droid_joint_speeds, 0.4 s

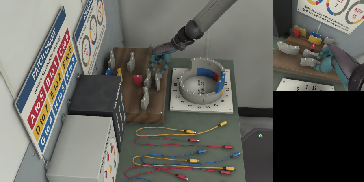R joints 2 41 -5 104 -42 -15 57, 634 -2 63, 16 23 -96, 97 -20 12, 9, tips 15 30 124, 15 65 125, 6 43 74, -10 40 66, -21 39 59. Torso joints 705. Base. Camera 522 1101 1064, 13 -69 -71, -99 -12 -7

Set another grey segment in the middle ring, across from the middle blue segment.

[-0.04, 0.06, -0.05, 0.00, 0.07, -0.06, -0.04, 0.89, 0.001, -0.008, 0.002, 0.000, 0.004, 0.004, 0.003, 0.000, 0.002, 0.000, 0.000, 0.000, 0.000, 0.000, 0.000, 0.000, 0.000, 0.000, 0.000]
